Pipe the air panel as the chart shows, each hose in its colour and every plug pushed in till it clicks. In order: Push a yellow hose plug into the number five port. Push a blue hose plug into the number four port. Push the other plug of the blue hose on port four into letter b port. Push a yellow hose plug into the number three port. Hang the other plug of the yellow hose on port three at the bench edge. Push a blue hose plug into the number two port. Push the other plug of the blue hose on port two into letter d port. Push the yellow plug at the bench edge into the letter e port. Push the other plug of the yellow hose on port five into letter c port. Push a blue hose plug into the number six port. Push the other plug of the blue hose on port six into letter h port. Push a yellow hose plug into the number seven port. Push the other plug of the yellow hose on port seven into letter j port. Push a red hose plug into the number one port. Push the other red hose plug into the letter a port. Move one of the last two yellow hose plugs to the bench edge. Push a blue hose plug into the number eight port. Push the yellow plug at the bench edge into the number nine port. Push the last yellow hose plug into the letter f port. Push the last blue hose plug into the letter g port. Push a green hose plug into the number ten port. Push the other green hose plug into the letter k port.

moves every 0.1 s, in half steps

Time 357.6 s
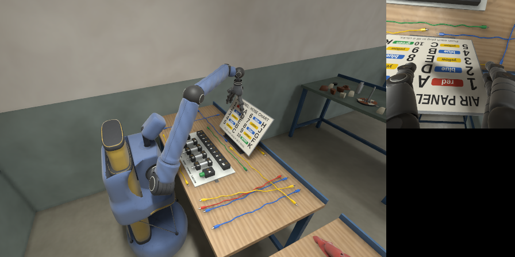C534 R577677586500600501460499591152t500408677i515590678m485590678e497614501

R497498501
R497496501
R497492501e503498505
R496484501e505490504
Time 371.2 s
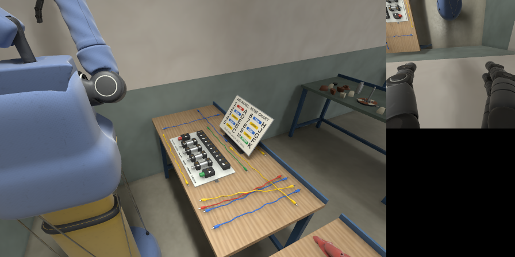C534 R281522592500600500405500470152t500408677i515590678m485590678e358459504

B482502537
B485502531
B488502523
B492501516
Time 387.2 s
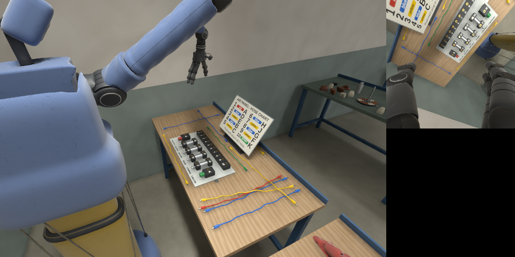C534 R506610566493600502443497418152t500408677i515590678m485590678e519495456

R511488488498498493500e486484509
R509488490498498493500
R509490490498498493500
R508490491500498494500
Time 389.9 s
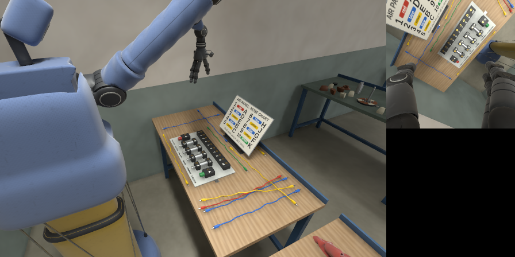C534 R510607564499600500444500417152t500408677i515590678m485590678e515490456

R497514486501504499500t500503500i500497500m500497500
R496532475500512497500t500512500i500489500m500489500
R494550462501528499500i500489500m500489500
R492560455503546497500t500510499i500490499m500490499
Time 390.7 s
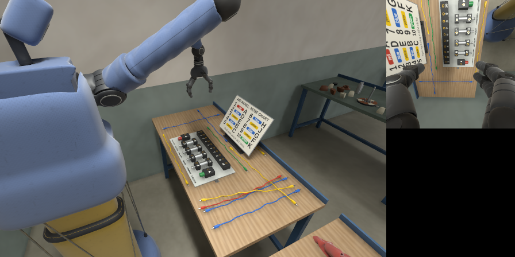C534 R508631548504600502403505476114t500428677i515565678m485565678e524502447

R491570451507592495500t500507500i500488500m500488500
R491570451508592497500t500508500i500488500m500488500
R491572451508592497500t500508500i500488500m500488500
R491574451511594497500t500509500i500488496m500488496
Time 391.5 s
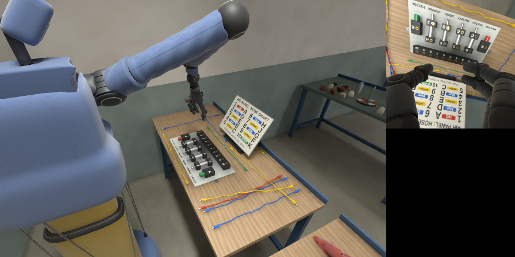C534 R506664529512599506448502585061t500450676i515533661m485533661e532516442

R491556465506538500500t500512488i500490497m500490497
R495542476503518500500t500512484i500494499m500494499
R497522486500506500500t500511488
R497508494t500509494i500499500m500499500
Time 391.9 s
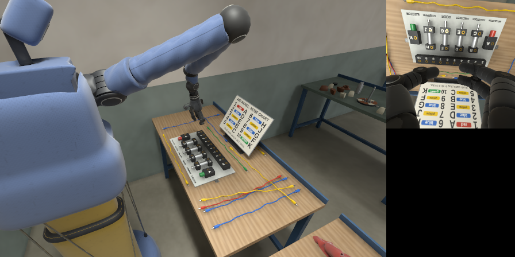C534 R505672524513599505459500591037t500466659i515526660m485526660e533519444

Rt500507498i500499500m500499500
Rt500505500
Rt500497502i500497499m500497499
Rt500502500i500499500m500499500
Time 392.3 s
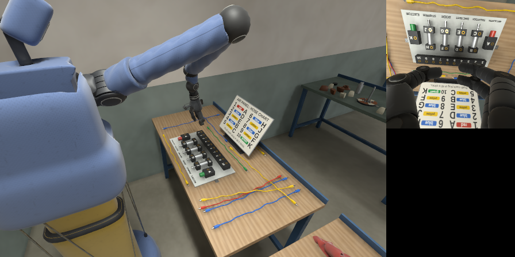C534 R505672524513599505459500591031t500471659i515525660m485525660e534519444

hold
R497496500t500504499i500501501m500501501
hold
R497498500
hold
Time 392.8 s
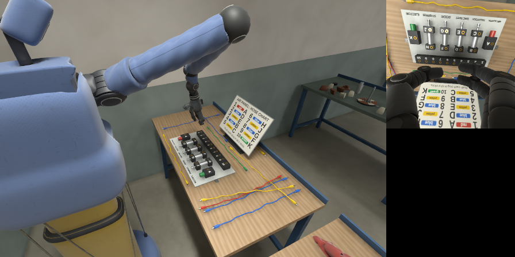C534 R505672525513599505459500591029t500473659i515525660m485525660e534519444

hold
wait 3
B502499499
B509497494
B519493487
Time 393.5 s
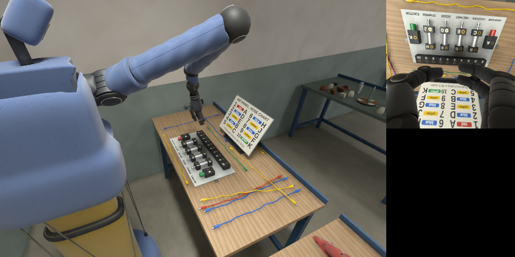C534 R507671525513599506460500592029t500473659i515525660m485525660e534519445

B530489480
B539485475
B547482470
B554480465
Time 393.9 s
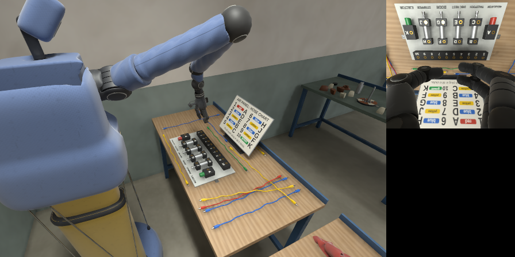C534 R515672532513599504467500595029t500473659i515525660m485525660e536520449

B559478462
B561476460
B562476459
B561476460
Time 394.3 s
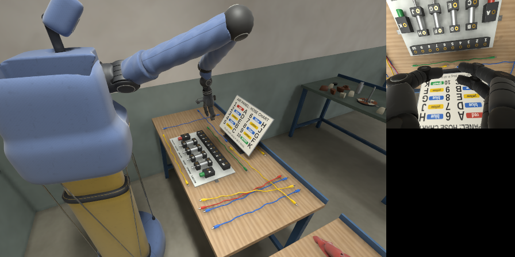C534 R528672540514599503479500598029t500473659i515525660m485525660e539519455

B559477462
B554479466
B547482470
B539486475
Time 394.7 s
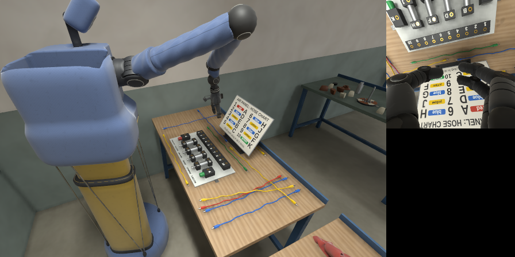C534 R540672547514599501488501599029t500473659i515525660m485525660e543519460

B530489480
B520493487
hold
hold
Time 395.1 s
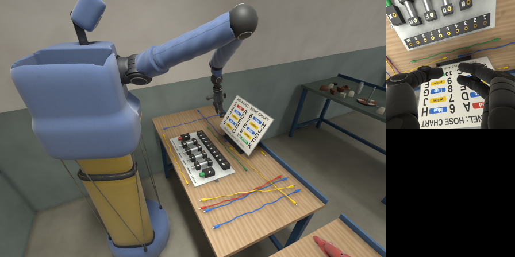C534 R544672548514599501491500600029t500473659i515525660m485525660e544519462

hold
hold
hold
hold
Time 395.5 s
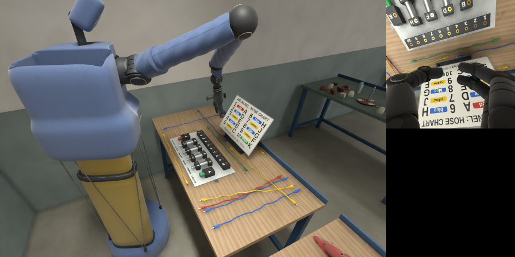C534 R544672547514599501491500600029t500473659i515525660m485525660e545519462

hold
hold
hold
hold
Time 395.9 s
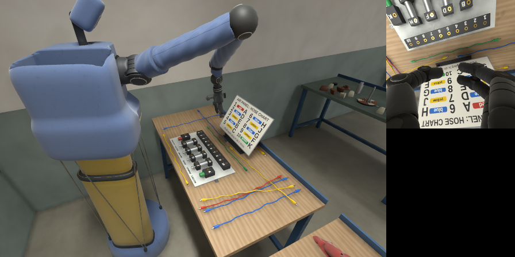C534 R544672548514599501491500600029t500473659i515525660m485525660e545519462

R500498500
R502498501 B500502500
R503498503 B499503500
R505496504 B498504500
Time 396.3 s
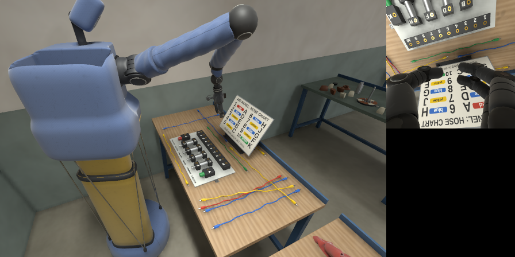C534 R544672548514599501491500600029t500473659i515525660m485525660e544519462

R509496504 B498506500
R511498505 B498507500
R513498506 B497508500
R517498507 B496509500
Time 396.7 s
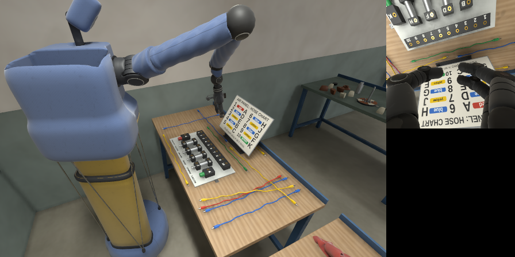C534 R544672548514599501491500600029t500473659i515525660m485525660e542520461

R518498508 B496511500
R518496508 B496512500
R519496511 B496512500
R521496511 B495513500
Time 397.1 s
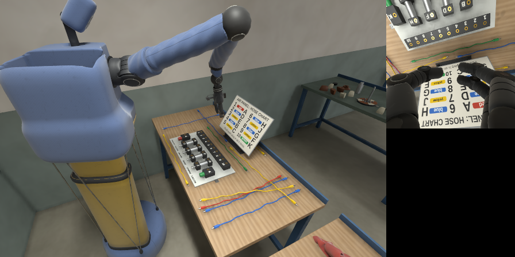C534 R544672548514599501491500600029t500473659i515525660m485525660e538520461

R528498512 B495514500
R528498512 B495515500
R528498512 B494515500
R528498512 B494516500
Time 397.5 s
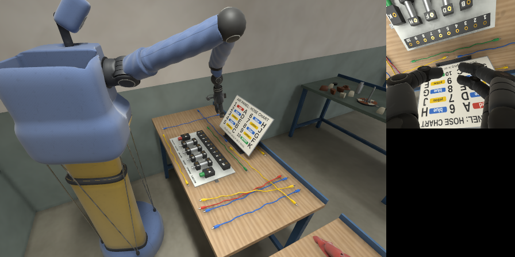C534 R544672548514599501491500600029t500473659i515525660m485525660e533521460

R528496510 B494516500
R529496513 B494517500
R529498515 B494517500
R530498515 B494517500
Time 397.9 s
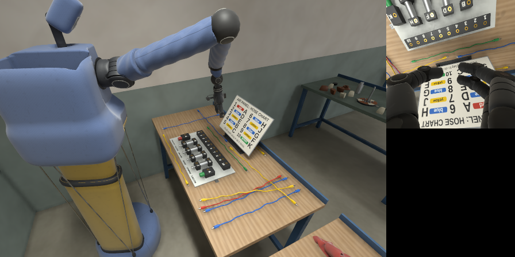C534 R544672548514599501491500600029t500473659i515525660m485525660e527522459

R530496515 B494516500
R529496513e510518511 B494516500
R529498513 B494516500
R528498512 B494516500
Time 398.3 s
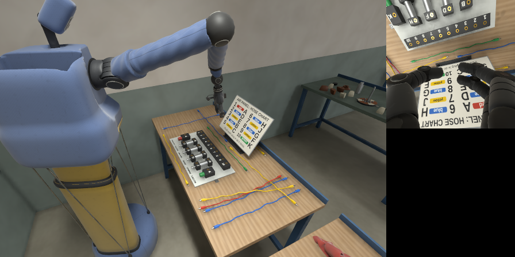C534 R544672548514599501491500600029t500473659i515525660m485525660e522524457

R526496511 B495515500
R524496510 B495515500
R526498511 B495514500
R522498510 B495513500
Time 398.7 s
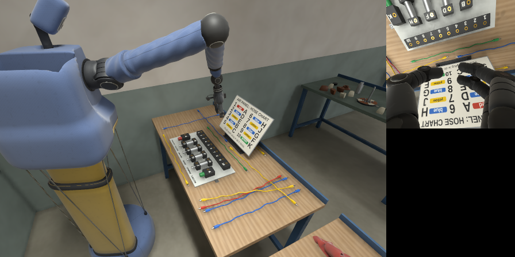C534 R544672548514599501491500600029t500473659i515525660m485525660e517526457

R522498510 B496512500
R520498509 B496511500
R517496507 B496510500
R515496506 B496509500
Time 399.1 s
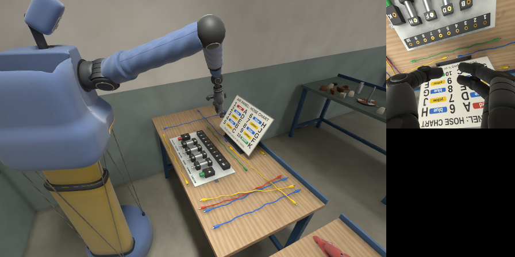C534 R544672548514599501491500600029t500473659i515525660m485525660e514527457

R511496505 B497508500
R509498504 B498507500
R507498503 B498506500
R506498502 B499504500
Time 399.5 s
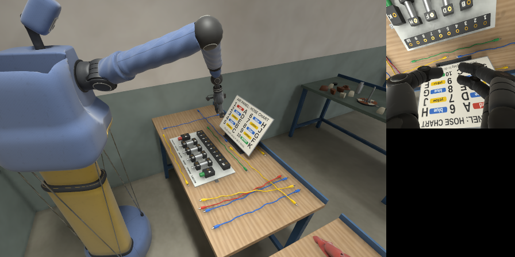C534 R544672548514599501491500600029t500473659i515525660m485525660e511527457

R504496502 B499503501
hold
hold
hold
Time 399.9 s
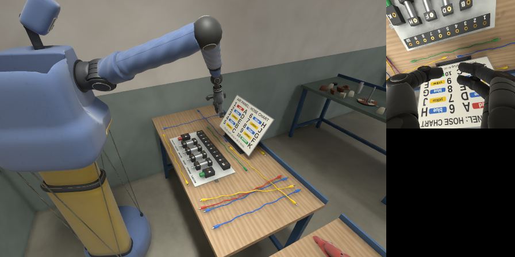C534 R544672548514599501491500600029t500473659i515525660m485525660e511527457

R487494484500498500500t500501500i500498500m500498500
R473494466500492500500t500501499i500498499m500498499
R458506447497484501500t500505498i500495498m500495498
R448522434497474503500t500502499i500498499m500498499
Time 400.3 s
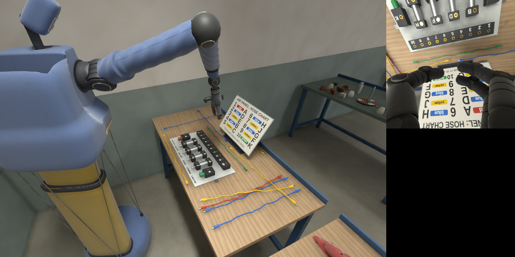C534 R538673541514599501483502598023t500476657i515522659m485522659e508524453

R438538421494460504500t500505499i500496499m500496499
R432546411494448504500t500499501i500502501m500502501
R429552408494440504500
R430552411493438506500e488490477
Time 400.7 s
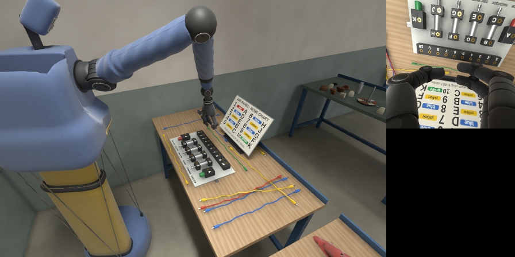C534 R525684523511599501447505585023t500476658i515522660m485522660e504519447

R433552414493434506500e494498484
R434554417493432506500e498500490
R436554417493430506500e501504498
R435554419495430507500
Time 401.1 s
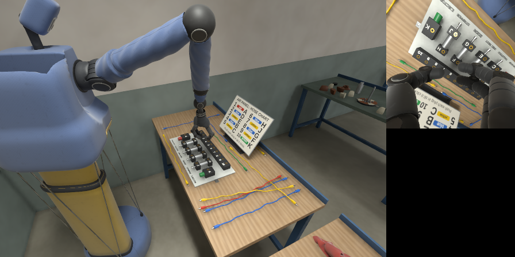C534 R511696505508600501413506549024t500476658i515523660m485523660e503518445

R435554419495430507500
R436556417495432507500
R434558417497434507500
R436560417498436506500e517532505
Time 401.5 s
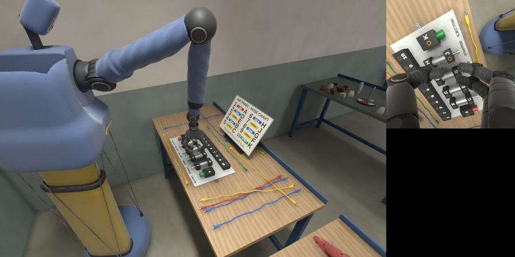C534 R500707490503600500400503508024t500476658i515523660m485523660e504520446

R434562417498440504500e522542505
R432562416498444504500e524550510
R439556425498456504500e525550513
R448550438498468504500
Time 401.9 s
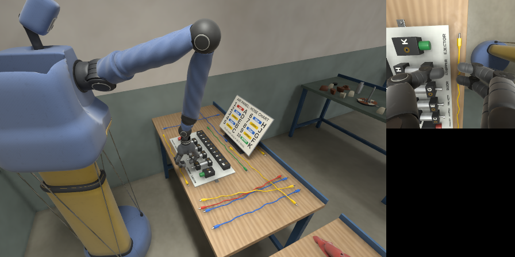C534 R486721472501600500406501467024t500476658i515523660m485523660e508529447

R463538455499480502500
R476528470
R486514487
hold
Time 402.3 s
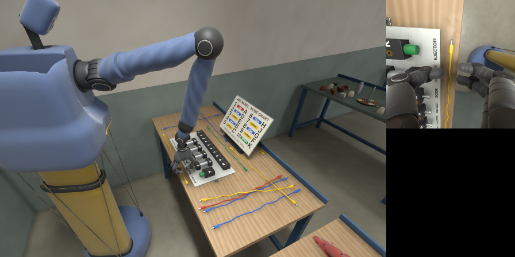C534 R481727466500600500408500461024t500476658i515523660m485523660e511535449

hold
hold
R497498501500498500500
hold
hold
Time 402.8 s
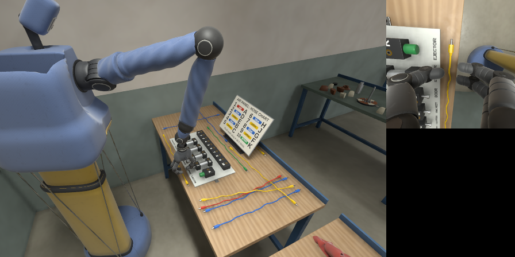C534 R481727466500600500408500460024t500476658i515523660m485523660e512535450

R502510490
R508526482
R511542474500502500500
R514550473e524550539
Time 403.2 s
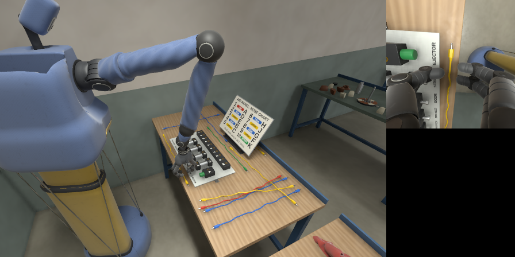C534 R483731464500600500408500460024t500476658i515523660m485523660e514540452

R511558479e534564578
R506558485e537570601
R501546492500500500500e528564586
R499532497e518548560
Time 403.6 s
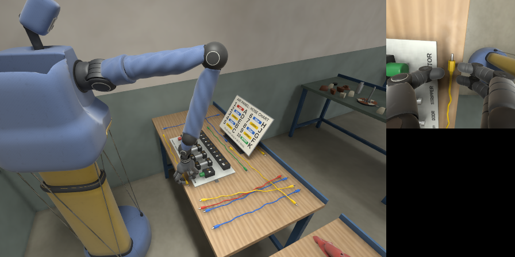C534 R485744460500600500408500461024t500476658i515523660m485523660e520553468

R496518498e510532537
R496510498e507522529
R498510499t500498503
R498508499499500502500
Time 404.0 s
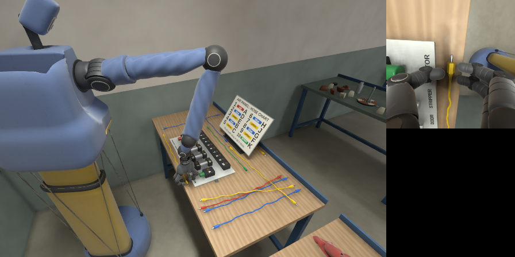C534 R485746459501600501408501461023t500477656i515523660m485523660e521556473

Rt500497504
hold
Rt500501503i500496500m500496500
R499506502t500503503i500495500m500495500e503510514
R499504502t500503502i500495500m500495500e503508519
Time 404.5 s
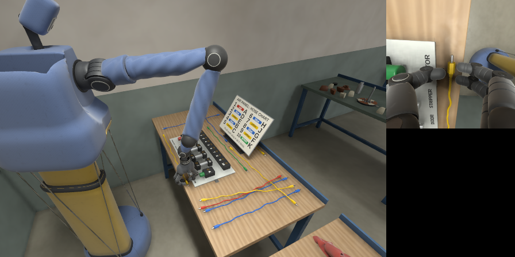C534 R485746460501600501408501461018t500479657i515520660m485520660e521556474

R497504501t500502502i500495500m500495500
Rt500502502i500495500m500495500
Ri500495500m500495500
Rt500502502i500495500m500495500
